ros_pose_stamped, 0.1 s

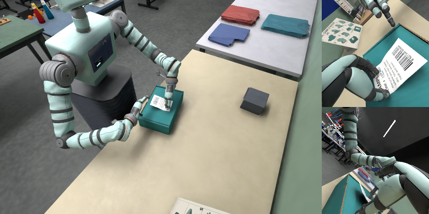R 391 -132 916, 9 71 -70, 8 69 72, 81, tips 13 -10 103, 18 85 106, 3 89 105. L 487 -35 872, 0 -1 -100, -24 97 -1, 39, tips 13 -13 105, 18 -65 105, 3 -65 105. Base. Camera 690 -572 1579, -26 56 -79, 93 37 -4
right_pose: {position: {x: 0.3907, y: -0.1319, z: 0.9161}, orientation: {x: 0.056, y: 0.919, z: 0.389, w: 0.025}}
right_gripper: {position: 0.0806}
right_thumb: {thumb_x: 0.0125, thumb_y: -0.0102, thumb_z: 0.1031}
right_index: {index_x: 0.0176, index_y: 0.0851, index_z: 0.1055}
right_middle: {middle_x: 0.0030, middle_y: 0.0894, middle_z: 0.1049}
left_pose: {position: {x: 0.4872, y: -0.0346, z: 0.8717}, orientation: {x: -0.123, y: 0.992, z: -0.004, w: 0.001}}
left_gripper: {position: 0.0394}
left_thumb: {thumb_x: 0.0134, thumb_y: -0.0127, thumb_z: 0.1047}
left_index: {index_x: 0.0178, index_y: -0.0649, index_z: 0.1052}
left_middle: {middle_x: 0.0033, middle_y: -0.0646, middle_z: 0.1047}
base: {forward: 0.0000, left: 0.0000, turn_left: 0.000}

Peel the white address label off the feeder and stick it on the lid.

right_pose: {position: {x: 0.3930, y: -0.1318, z: 0.9151}, orientation: {x: 0.056, y: 0.919, z: 0.389, w: 0.024}}
right_thumb: {thumb_x: 0.0126, thumb_y: -0.0103, thumb_z: 0.1030}
right_index: {index_x: 0.0177, index_y: 0.0881, index_z: 0.1046}
right_middle: {middle_x: 0.0031, middle_y: 0.0895, middle_z: 0.1049}
left_pose: {position: {x: 0.4893, y: -0.0331, z: 0.8641}, orientation: {x: -0.123, y: 0.992, z: 0.000, w: -0.001}}
left_gripper: {position: 0.0416}
left_thumb: {thumb_x: 0.0080, thumb_y: -0.0127, thumb_z: 0.1042}
left_index: {index_x: 0.0172, index_y: -0.0658, index_z: 0.1057}
left_middle: {middle_x: 0.0033, middle_y: -0.0676, middle_z: 0.1065}
base: {forward: 0.0001, left: 0.0000, turn_left: 0.000}
